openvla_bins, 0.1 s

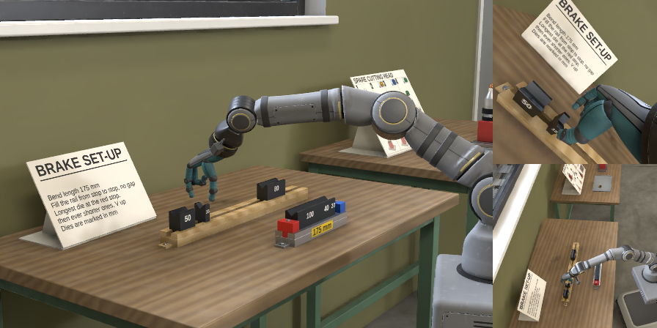R -101 69 1695, 1 98 20, -80 -12 58, 29, tips 13 11 105, 13 68 105, 6 36 62. Base. Camera 1358, 0 -98 -20

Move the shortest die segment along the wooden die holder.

129 133 130 128 128 128 92 128 128 128 128 128 128 128 128 128 128 128 128
